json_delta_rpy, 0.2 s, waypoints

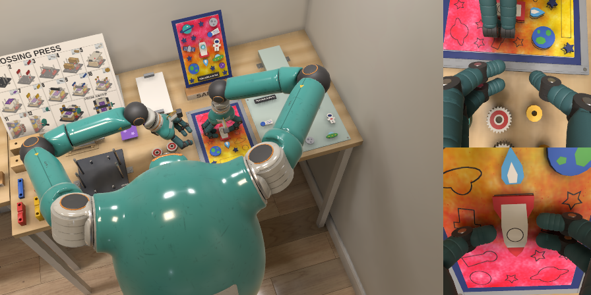R 410 -208 7, 0 0 -100, -1 100 0, 39, tips 0 -29 130, 12 26 131, -12 27 131. L 383 -82 77, 1 -58 -81, -100 -1 0, 26, tips 0 22 145, 12 -21 146, -12 -21 147. Base. Camera -483 -23 1381, 52 -10 -85, -26 -96 -4

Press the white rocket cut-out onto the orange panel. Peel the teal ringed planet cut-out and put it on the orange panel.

{"right": {"position": {"x": 0.0, "y": 0.0, "z": -0.1}, "rotation": {"roll": -0.2, "pitch": -0.1, "yaw": -0.3}, "thumb": {"thumb_x": 0.0, "thumb_y": 0.8, "thumb_z": 0.1}, "index": {"index_x": 0.0, "index_y": 0.9, "index_z": -0.1}, "middle": {"middle_x": 0.0, "middle_y": 1.0, "middle_z": -0.1}}, "left": {"rotation": {"roll": 0.7, "pitch": 0.0, "yaw": -0.5}, "thumb": {"thumb_x": 0.0, "thumb_y": 0.2, "thumb_z": -0.1}, "index": {"index_x": 0.0, "index_y": -0.6, "index_z": -0.1}, "middle": {"middle_x": 0.0, "middle_y": -0.8, "middle_z": 0.8}}, "base": {"forward": 0.5, "left": -0.4, "turn_left": 0.0}}
